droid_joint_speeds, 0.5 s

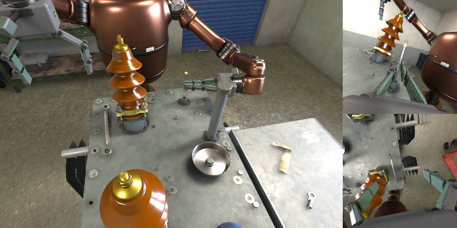R joints 115 58 -92 54 -66 108 -160, 616 -268 287, 0 0 -100, 0 -100 0, 138. L joints 38 45 -12 86 142 -89 -67, 529 144 98, -30 -95 0, -95 30 -1, 8. Torso joints 532. Camera 1102 -116 594, -65 21 -73, 30 95 1

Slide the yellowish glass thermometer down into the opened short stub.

[0.00, 0.00, 0.00, 0.00, 0.00, 0.00, 0.00, 0.00, -0.02, -0.02, -0.01, -0.02, -0.02, -0.01, -0.04, 1.00, 0.001]
